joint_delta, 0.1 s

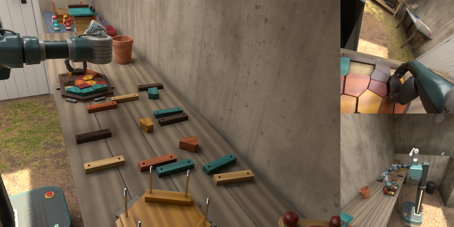R joints 84 1 -92 81 120 -74 -73, 380 203 65, 0 0 -100, -84 55 0, 51, tips 16 12 125, 24 80 126, 6 76 125, -10 43 56, -22 42 51. Torso joints 668. Base. Camera 144 -1131 625, 43 73 -52, 88 -48 5

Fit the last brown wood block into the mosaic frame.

R496500498499497502498485t501511499i499495499m500496499r500500501l501500500 B500500500
